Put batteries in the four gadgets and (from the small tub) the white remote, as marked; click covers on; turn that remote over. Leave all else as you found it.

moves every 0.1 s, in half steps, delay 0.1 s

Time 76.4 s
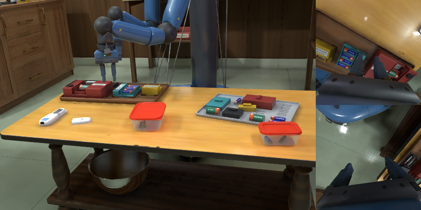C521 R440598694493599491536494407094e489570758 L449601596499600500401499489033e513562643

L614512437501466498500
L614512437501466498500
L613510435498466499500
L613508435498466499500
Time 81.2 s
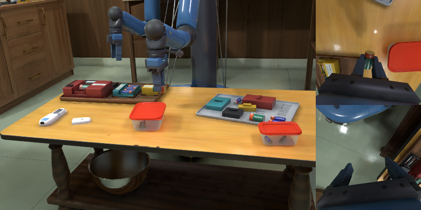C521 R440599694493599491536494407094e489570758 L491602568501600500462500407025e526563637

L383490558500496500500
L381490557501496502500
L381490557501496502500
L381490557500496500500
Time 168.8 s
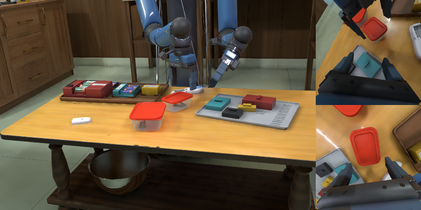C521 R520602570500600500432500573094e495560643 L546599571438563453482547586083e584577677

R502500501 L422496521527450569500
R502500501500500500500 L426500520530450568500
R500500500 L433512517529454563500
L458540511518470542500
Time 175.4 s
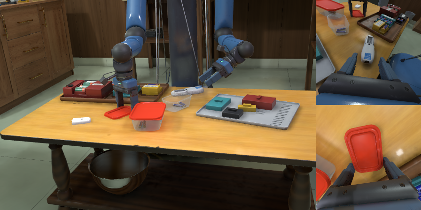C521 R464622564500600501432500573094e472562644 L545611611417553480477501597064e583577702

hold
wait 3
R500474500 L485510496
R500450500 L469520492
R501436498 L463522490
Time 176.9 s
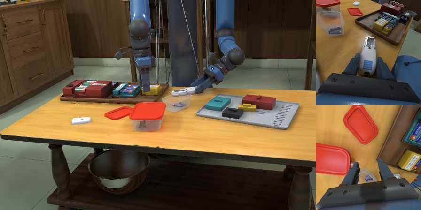C521 R492602565502600503504497600051e483560641 L535618608417553481477500597049e585578699

R608526506506588500500 L499500502500500500490
R586522504506572500500 L500500500500500500490
R558516501504550501500
R529508499502526501500
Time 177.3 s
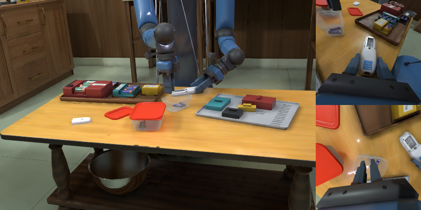C521 R511607566503600506554493584015e490558639 L535618608417553481477500597049e585578699

R508502500
hold
hold
hold
hold
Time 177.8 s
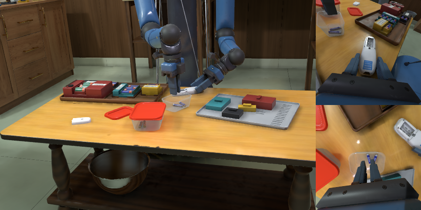C521 R512607566504600506557493582015e491558639 L535618608417553481477500597049e585578699

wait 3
R509508505493492504485
R518516509486484507500
R514514510490488506500
R503508503
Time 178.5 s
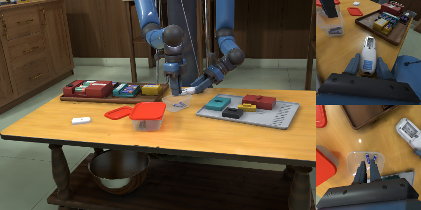C521 R515609567501600500551500586001e492561643 L535618608417553481477500597049e585578699

R500522500
R500540500
R500544500
R501536498
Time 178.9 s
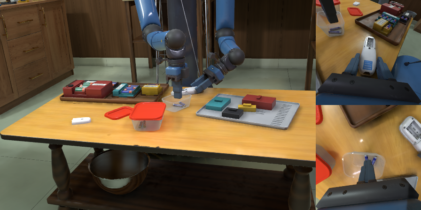C521 R515615567500600500551500586000e492561644 L535618608417553481477500597049e585578699

R496520493
R491504485
R490498483
R490500483
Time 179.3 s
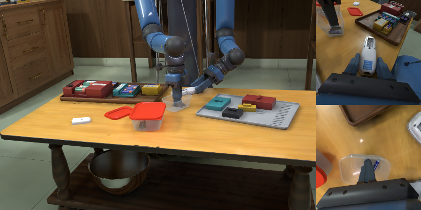C521 R514619565500600500551500586000e492560642 L535618608417553481477500597049e585578699

R490500483
R491498485500500500517
R496490501
R500484516
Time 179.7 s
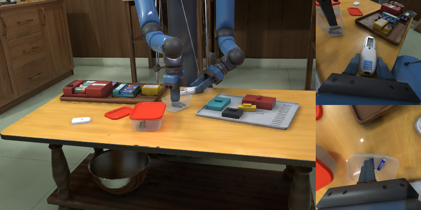C521 R512619562500600500551500586000e491558640 L535618608417553481477500597049e585578699

R502488515
hold
hold
hold
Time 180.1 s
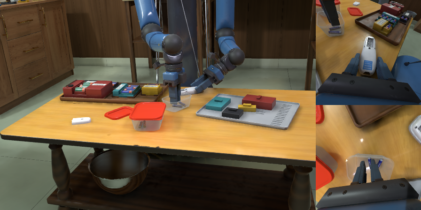C521 R512617564500600500551500586017e491560642 L535618608417553481477500597049e585578699

hold
R501508504505500495500
R502516509510500492500
R500518506509500496500
R501516502
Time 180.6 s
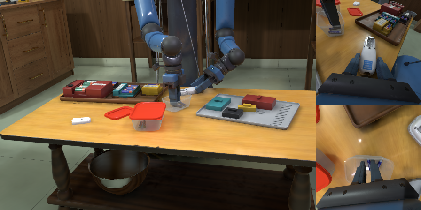C521 R512619565503600505551494586017e491558640 L535618608417553481477500597049e585578699

R501510502501500498500
hold
hold
R500500500500500500483
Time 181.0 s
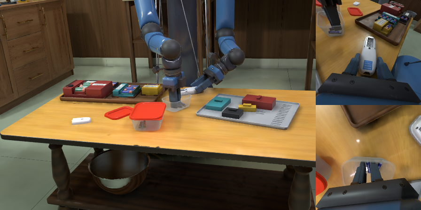C521 R512621566504600505551493586017e491558640 L535618608417553481477500597049e585578699

hold
hold
hold
hold
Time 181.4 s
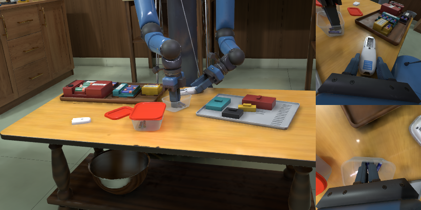C521 R512621566504600505551493586009e491558640 L535618608417553481477500597049e585578699

hold
R500476500
R500452500
R500436500
R498434506501498502500
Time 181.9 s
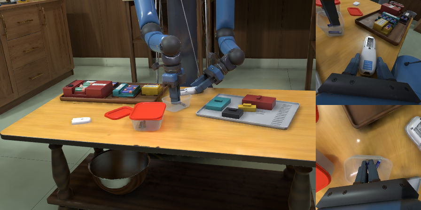C521 R512614566504600505551493586009e491559640 L535618608417553481477500597049e585578699

R501444533498480508500
R506464564494460513500
R507490589492446516500
R508512603489436518500
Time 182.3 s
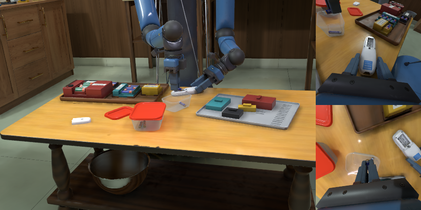C521 R513604575497600502533499595009e492565651 L535618608417553481477500597049e585578699

R507528607492436521500
R506532601496442522500
R504526578500456516500
R503518552503470511500
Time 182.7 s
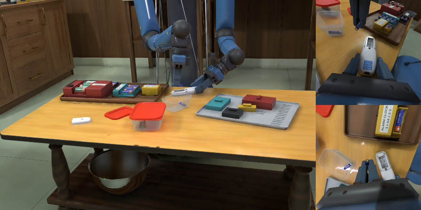C521 R515609597483598492487506599009e489574671 L535618608417553480477500597049e585578699

R503510526502484507500
R502504509
hold
hold
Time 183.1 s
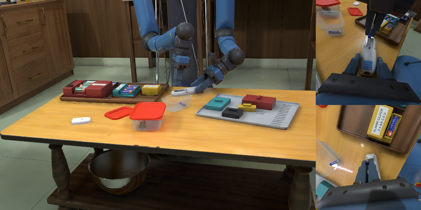C521 R515611602480598491477504597009e489575674 L535618608417553481477500597049e585578699

hold
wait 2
R500512500505500503500
R499524502509500505500
R499524502
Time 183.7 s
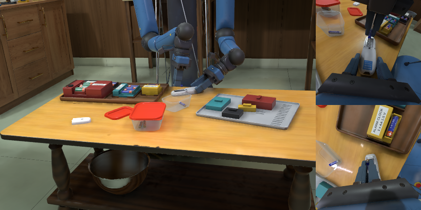C521 R515613602479597494477501597009e489575673 L535618608417553481477500597049e585578699

R500518500502500501510
R500510500500500500505
R500504500
hold
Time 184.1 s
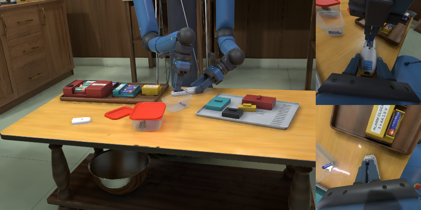C521 R515616602478597495477500597011e489575673 L535618608417553481477500597049e585578699

hold
hold
hold
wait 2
R485494496
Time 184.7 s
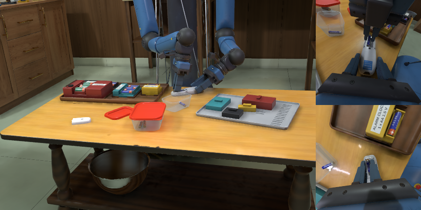C521 R515616602478597495477500597014e489575673 L535618608417553481477500597049e585578699

R467490491
R461490490
R465490493
R480494497
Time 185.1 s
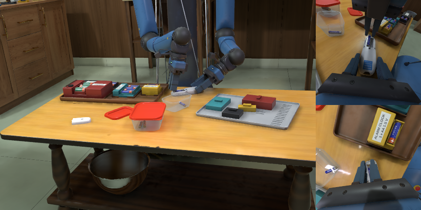C521 R507614600478598495477500597014e487575674 L535618608417553481477500597049e585578699

R494498498
hold
R500500500500500500486
hold
hold
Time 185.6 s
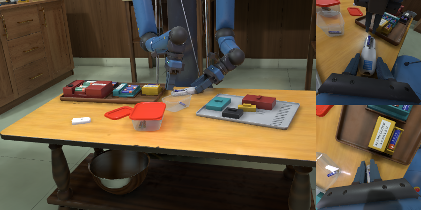C521 R507614600478597495477500597009e487575674 L535618608417553480477500597049e585578699

hold
R502500501
R506500502501500496500
R512500503503500490500
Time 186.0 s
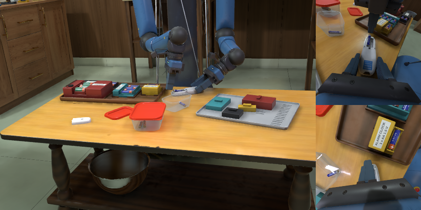C521 R507614600479598496477500597000e487575674 L535618608417553480477500597049e585578699

R514502504504500486500
R514504504501500488500
R514506504501500488500
R514506504503500488500
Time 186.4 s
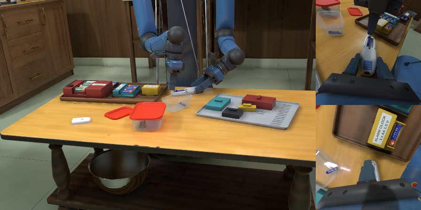C521 R510615601488599497477500597000e486575674 L535618608417553480477500597049e585578699

R510508503
R506510500
R506512502
R504512501
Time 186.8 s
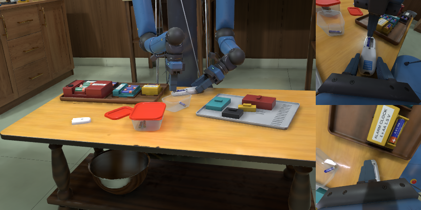C521 R511617601491600498478500597000e486575674 L535618608418553480477500597049e585578699

R498504499
R490492497
R490482497
R494478498
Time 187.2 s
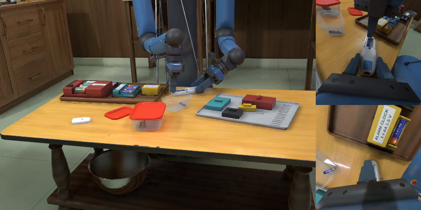C521 R509615601491600498477500597000e485575674 L535618608417553480477500597049e585578699

R498486499
hold
hold
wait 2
R515502506502500494500
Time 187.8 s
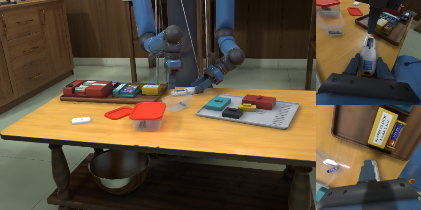C521 R509614601491600498477500597000e485575674 L535618608417553481477500597049e585578699

R530506512503500490500
R535508516503500490500
R533508515503500490500
R520512510502500492500
